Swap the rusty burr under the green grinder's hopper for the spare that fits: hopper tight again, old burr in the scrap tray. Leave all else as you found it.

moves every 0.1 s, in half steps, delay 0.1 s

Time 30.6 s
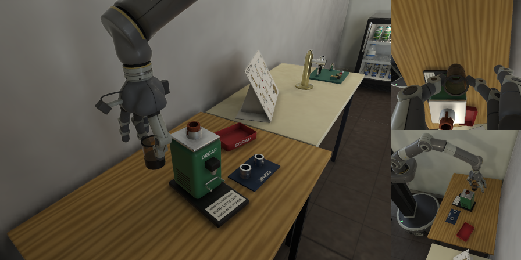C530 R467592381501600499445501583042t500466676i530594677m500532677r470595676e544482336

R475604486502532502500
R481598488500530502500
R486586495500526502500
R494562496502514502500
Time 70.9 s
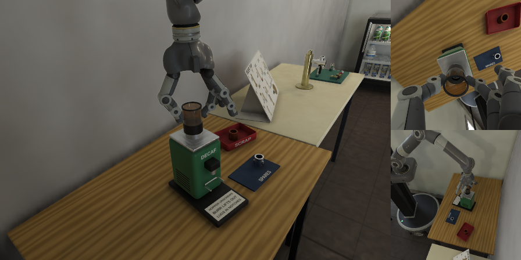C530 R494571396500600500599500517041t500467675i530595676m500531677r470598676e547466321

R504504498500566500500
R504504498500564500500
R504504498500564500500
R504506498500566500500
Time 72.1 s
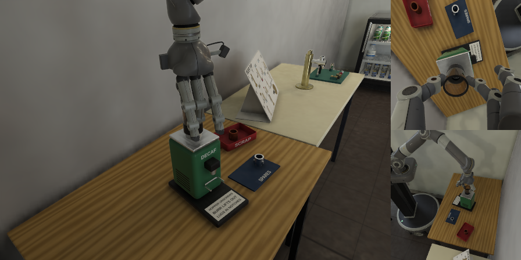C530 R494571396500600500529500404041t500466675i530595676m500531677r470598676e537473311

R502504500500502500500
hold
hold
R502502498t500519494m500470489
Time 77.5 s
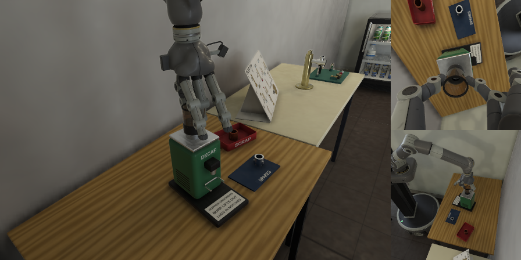C530 R494571396500600500534500406041t500466675i530614665m500531677r470614665e572466347

R500498498500592500500i500492505r500492505
R500498498500600500500i500492505r500492505
R500498500500604500500i500492505r500492505
R500498500500604500500i500492505m500457481r500492505e489496485
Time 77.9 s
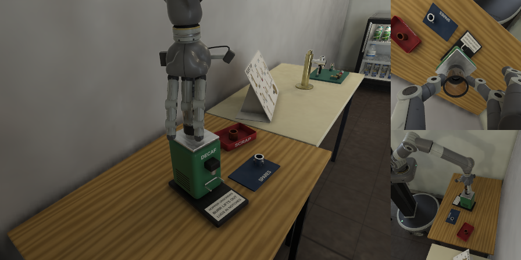C530 R494571395500600500466500406041t500466675i530605671m500531677r470605671e569464343

R500498500500604500500i500491504r500491504
R500498500500606500500
R500500502500606500500
R500500502500604500500
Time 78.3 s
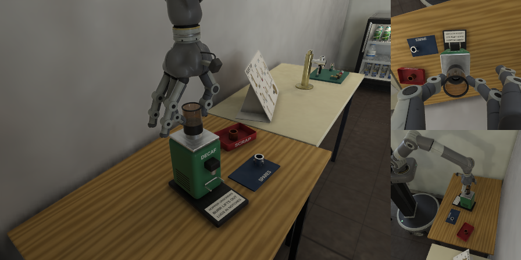C530 R494572395500600500408500461041t500467675i530595676m500531677r470595676e566463340

R500498502500604498500
R502498502500604498500
R502500502502606500500
R502500502502606500500
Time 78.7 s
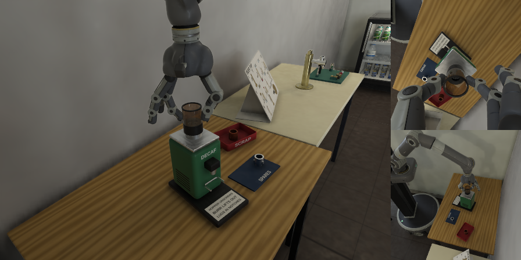C530 R494572395500600500408500539041t500467675i530595676m500531677r470595676e561463335

R504498502500604498500
R504500502498604498500
R504500502500606500500
R506500502500606500500
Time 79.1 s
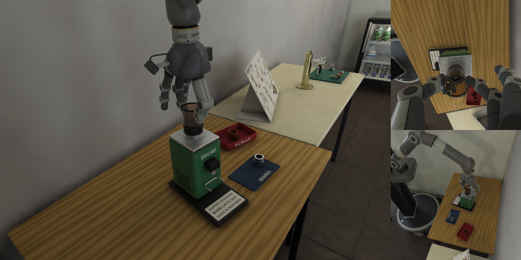C530 R494572395500600500465500594041t500467675i530595676m500531677r470595676e557463330

R506500500500604498500
R506500500500604498500
R506500500500606500500
R506500500498606500500e483504485
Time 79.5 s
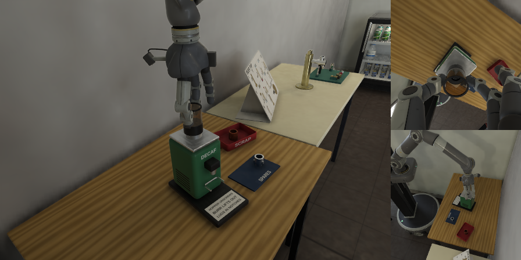C530 R494572396500600500544500590041t500467675i530595676m500531678r470595676e552464325

R506500498498604500500
R506500498500604498500
R506500496500606498500
R504500496500606500500
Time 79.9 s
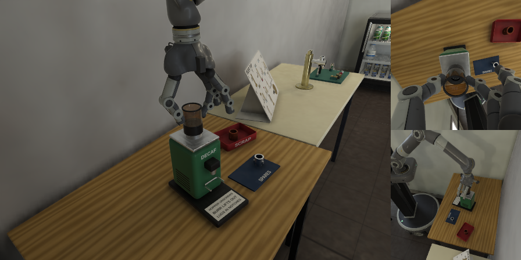C530 R494572396500600501595500530041t500466676i530595676m500531677r470595676e547466321

R504500496498604500500
R504500496498604500500
R504500496500606500500
R502500496500606500500
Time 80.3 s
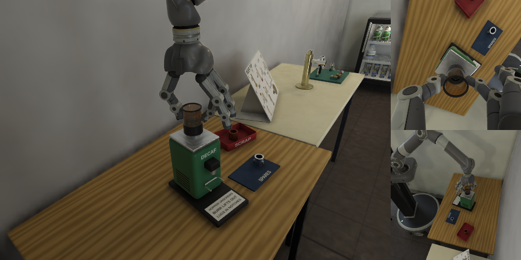C530 R494572396500600500588500452041t500466676i530595676m500531677r470595676e541469315

R502500496500602498500
R502500496500588498500
R502500496500570500500
R500500498500542500500
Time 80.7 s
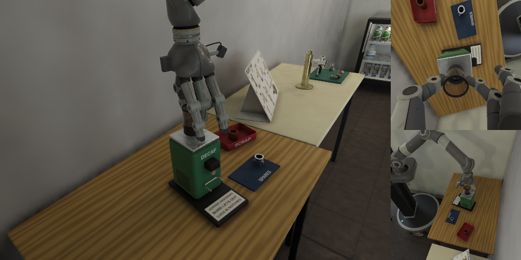C530 R494572396500600500533500406041t500466676i530595676m500531677r470595676e536473311

hold
hold
Rt500525492m500464486
Rt500510498m500486497
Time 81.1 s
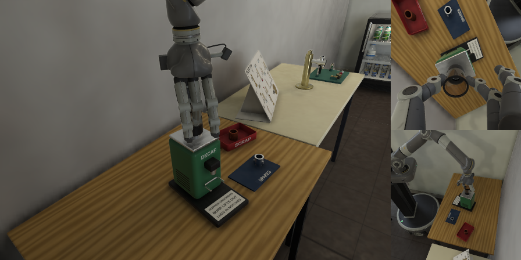C530 R494572396500600500522500402045t500465676i530595676m500533678r470595676e535474311

Rt500499500m500501500
Rt500498500m500502500
R500500498t500497500m500503500
Rt500497500m500503500
Ri500502499r500502499
hold
R502500500500498500500
R502500500500480500500
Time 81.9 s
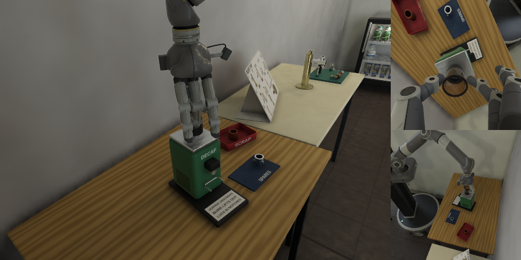C530 R494572395500600500523500403051t500461676i530596675m500536678r470596675e536474310

R500500500500456500500i500506498r500506498
R500500500500430500500
R500500500500406500500i500504498r500504498
R500498500498396500500
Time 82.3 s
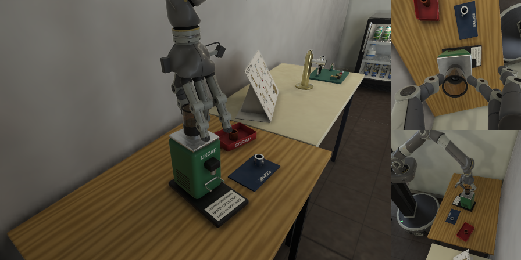C530 R495572395500600500568500427051t500461676i530602673m500536678r470602673e539470313

R500498502498394500500
R500500502500394502500
R500500500500394502500i500508496r500508496
R500498500500394500500i500512493m500501500r500512493
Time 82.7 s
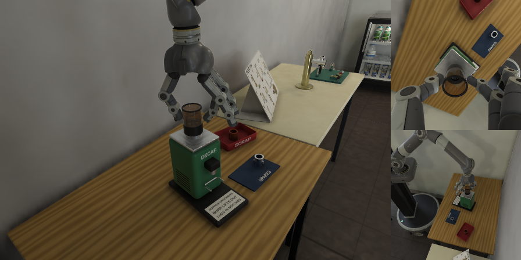C530 R495572395500600500600500500052t500461676i530603672m500536678r470603672e545466319

R500500500500394500500i500514491r500514491
R500500500500394500500i500512492r500512492
R502500500500394500500i500510492r500510492
R500498500498394500500i500507494r500507494
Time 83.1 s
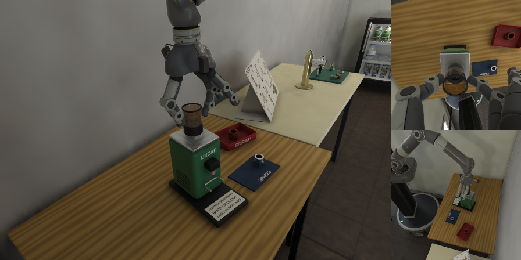C530 R495572396500600501568499574052t500461676i530620661m500537678r470620661e551464324

R500498500498394500500i500504497r500504497
R500500500500394500500i500503497r500503497
R500500500500396500500i500505496r500505496
R500500500500396500500i500503497r500503497
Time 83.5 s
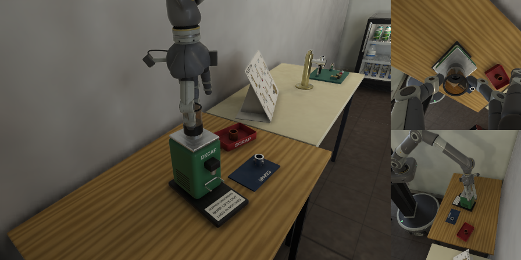C530 R494572395500600500492500600052t500461676i530622659m500537678r470622659e555463329

R500500500498394500500
R500500500498394500500
R500500500500394502500i500501499r500501499
R500500500500394502500
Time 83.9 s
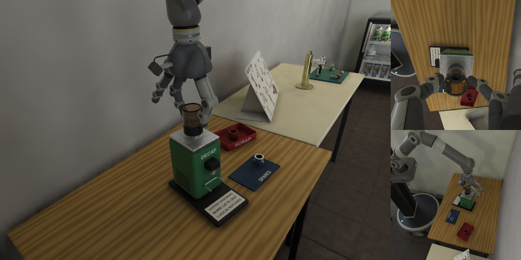C530 R494572396500600500422500562052t500461676i530624657m500537678r470624657e560463334

R500498500500394500500
R500500500500394500500
R500500498500396500500
R500500500500412500500
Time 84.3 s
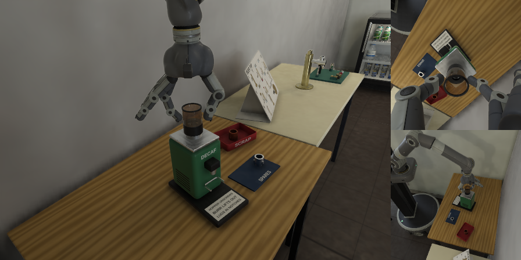C530 R494572395500600500401500485052t500461676i530624657m500537678r470624657e564463338

R500500500500430500500
R500500500500460500500
R500500498500488500500
hold
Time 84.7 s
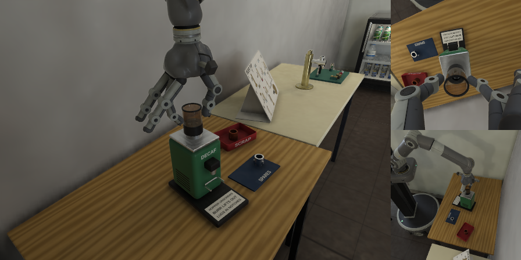C530 R494572395500600500412500453052t500461676i530624657m500537678r470624657e566463340

Rt500504500m500497500
Rt500505500m500495500
Rt500505500
Rt500505500m500500501
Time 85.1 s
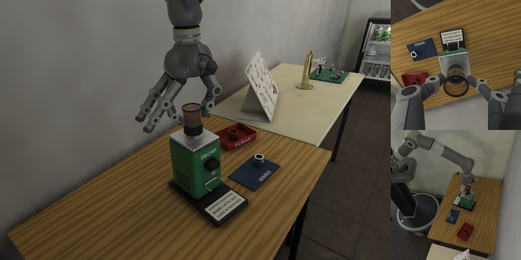C530 R494572395500600500412500453047t500465676i530624657m500535679r470624657e566463340

Rt500505499i500499501m500493499r500499501
Rt500516495i500494505m500476492r500494505
Rt500526491i500493506m500460484r500493506
Rt500529489i500492506m500456480r500492506
Rt500530489i500492506m500456481r500492506
Ri500492506r500492506
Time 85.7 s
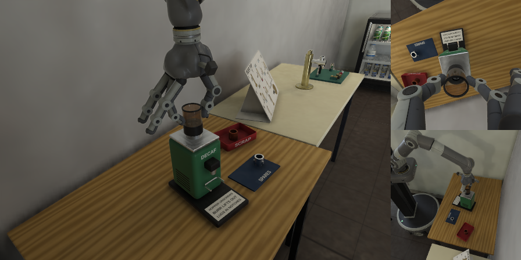C530 R494572395500600500412500453042t500467675i530617663m500532677r470617663e566463340

Ri500492505r500492505
Ri500492505r500492505
Ri500492505r500492505
R500498500500502500500i500492505r500492505
